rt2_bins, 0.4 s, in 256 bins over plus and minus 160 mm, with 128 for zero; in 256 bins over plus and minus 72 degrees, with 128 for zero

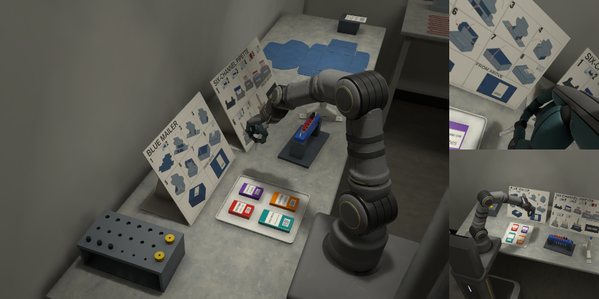R 418 -268 177, -10 5 -99, 90 -43 -11, 2, tips 15 28 90, 16 48 92, 5 38 53. Base. Camera 104 736 991, 30 -72 -63, -92 -40 2

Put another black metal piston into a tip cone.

0 99 56 130 126 124 131 255 128 128 128 128 128 128 128 128 128 128 128 128
